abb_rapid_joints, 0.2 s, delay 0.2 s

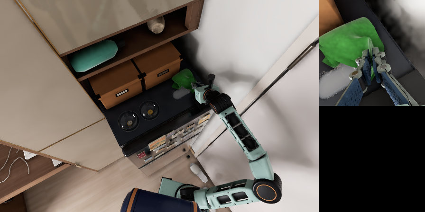R joints 70 47 117 100 -58 55 -159, 577 109 1369, 66 37 -65, 49 -87 1, 5. Torso joints 421. Camera 28 151 2189, 41 12 -90, 26 -97 -1
MoveAbsJ [69.6,46.9,117.5,100.3,-58.0,55.4,-159.0], vmax, fine, tool0;
g_MoveTo 4.5;
Set_torso [420.7];

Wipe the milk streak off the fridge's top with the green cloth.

MoveAbsJ [69.7,46.9,117.2,100.6,-58.1,55.2,-158.7], vmax, fine, tool0;
g_MoveTo 0.0;
